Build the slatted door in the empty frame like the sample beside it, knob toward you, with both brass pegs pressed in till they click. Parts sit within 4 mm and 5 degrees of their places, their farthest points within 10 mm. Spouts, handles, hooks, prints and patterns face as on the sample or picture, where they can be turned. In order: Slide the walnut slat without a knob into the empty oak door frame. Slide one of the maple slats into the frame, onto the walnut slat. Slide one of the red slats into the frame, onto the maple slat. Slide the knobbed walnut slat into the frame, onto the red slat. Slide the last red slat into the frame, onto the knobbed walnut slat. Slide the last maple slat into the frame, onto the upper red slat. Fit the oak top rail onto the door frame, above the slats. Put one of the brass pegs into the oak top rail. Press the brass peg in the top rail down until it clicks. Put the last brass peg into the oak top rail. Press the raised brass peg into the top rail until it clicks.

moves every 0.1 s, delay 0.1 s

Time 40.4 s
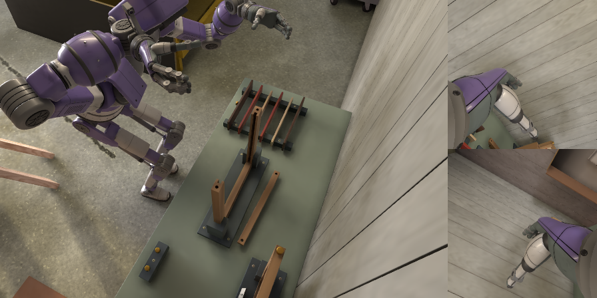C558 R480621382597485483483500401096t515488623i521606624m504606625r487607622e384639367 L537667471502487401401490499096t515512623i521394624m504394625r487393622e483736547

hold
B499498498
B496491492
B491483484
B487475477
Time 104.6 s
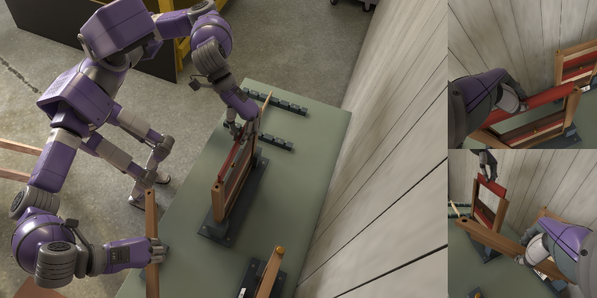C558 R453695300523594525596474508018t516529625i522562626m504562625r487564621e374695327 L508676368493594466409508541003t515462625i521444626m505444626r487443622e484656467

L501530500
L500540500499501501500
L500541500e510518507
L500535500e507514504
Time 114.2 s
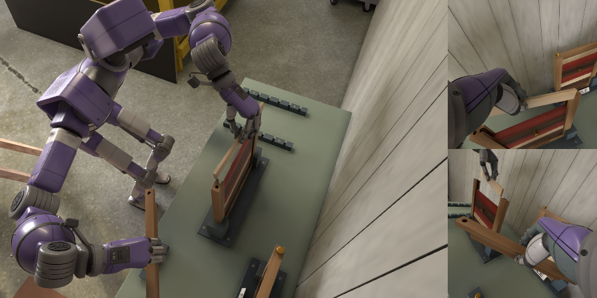C558 R453695300523594525596474508018t516529625i522562626m504562625r487564621e374695327 L509673368495594465410511542003t513461624i522444627m504442627r487440623e483653468

L500500500
L500501500499499500500
L500502500498497501500
L500503501498496502500
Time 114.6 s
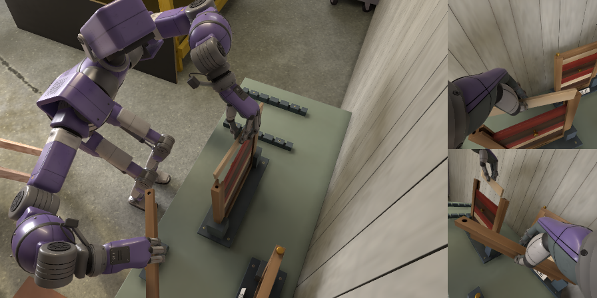C558 R453695300523594525596474508018t516529625i522562626m504562625r487564621e374695327 L509674368495593464410511541003t513461624i522444627m504442627r487440623e483653468

L499503501497495503500
L499504501497495503500
L499504501497495502500
L499503501498495502500
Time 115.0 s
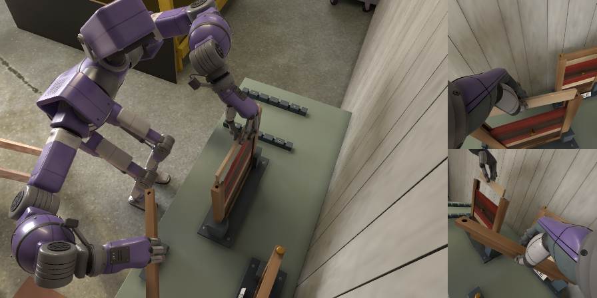C558 R453695300523594525596474508018t516529625i522562626m504562625r487564621e374695327 L508675368494591460407509535003t513461624i522444627m504442627r487440623e483654469

L500502501498496502500
hold
L500501501
hold
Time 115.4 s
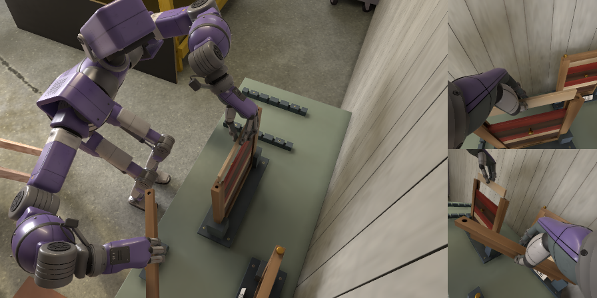C558 R453695300523594525596474508018t516529625i522562626m504562625r487564621e374695327 L508676368494590458405508530003t513461624i522444627m504442627r487440623e484654469

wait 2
L500500500499500500500
L500501500
L500502500499500500500
L500504500
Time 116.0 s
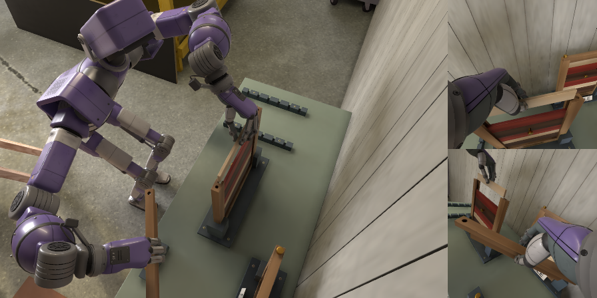C558 R453695300523594525596474508018t516529625i522562626m504562625r487564621e374695327 L508676368494590457405508530003t513461624i522444627m504442627r487440623e484655470

L500506500
L500507500
hold
hold
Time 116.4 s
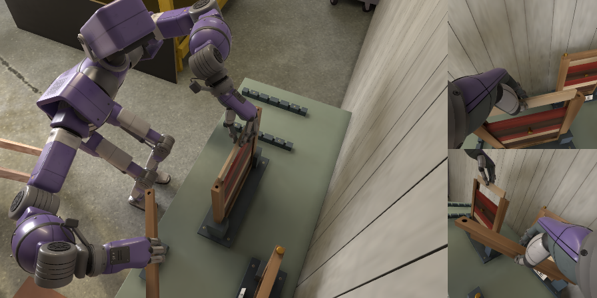C558 R453695300523594525596474508018t516529625i522562626m504562625r487564621e374695327 L508679368494590457405508530003t513461624i522444627m504442627r487440623e485656470

hold
L500506500
L500514500500499500500e502503502
L500523500e504506503
L500525501e505508504
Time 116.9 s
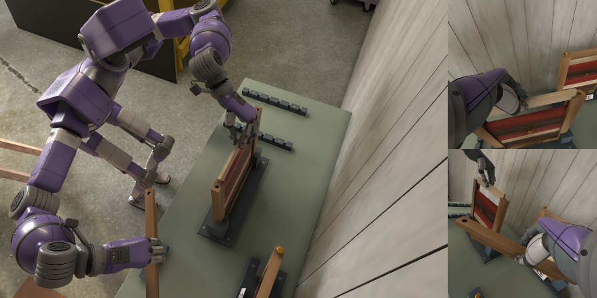C558 R453695300523594525596474508018t516529625i522562626m504562625r487564621e374695327 L508681368494590457405508530003t513461624i522444627m504442627r487440623e485657471

L500520501
L501513500
L500505499
hold
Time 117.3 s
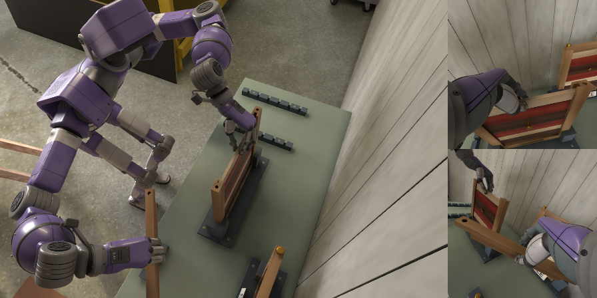C558 R453695300523594525596474508018t516529625i522562626m504562625r487564621e374695327 L508689368494590456405508529003t513461624i522444627m504442627r487440623e487660472

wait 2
L500501500t500492497i499505498m500501499r500501499
R500499500 Lt499500500i500501500m500501500r500501500
R503494504500501500500 Lt500501500i500499500m500499500r500499500
R507487509500503501500 L500499500t500501500i500498500m500498500r500498500
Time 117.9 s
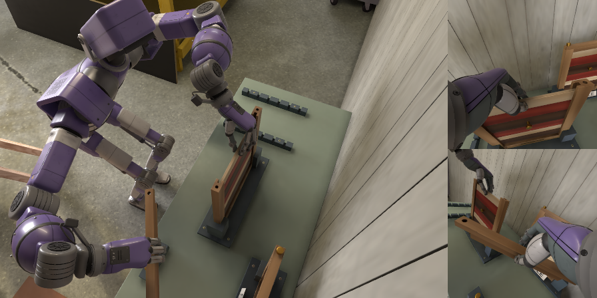C558 R453695300523594525596474508018t516529625i522562626m504562625r487564621e374695327 L508690368494590457405508529005t513462624i522444627m504441627r487440622e487660472

R514476517499505502500 L500493500t500502500i500498500m500497500r500497500
R519467524499507502500 L500484500t500502500i500497500m500497500r500497500
R524463530499509502500 L500474501t501508500i500491499m500493499r500493499
R528463534499510503500 L500468503t501513500i499486499m500489499r501491499
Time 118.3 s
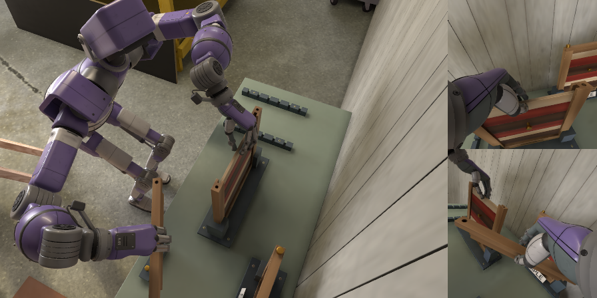C558 R458687306523595523597476502018t516529625i522562626m504562625r487564621e377693326 L508687368494590457405508529010t513465624i523441627m504439627r487437623e487659471

R531466538499510503500 L498473512t501517500i499484499m500487499r500487499
R533470541499510502500 L496483524t501518500i499484500m500485500r500485500e501488523
R535476544499510502500 L493491540t501513500i499488500m500488500r500487500
R536482545499510503500 L491496552r500494500
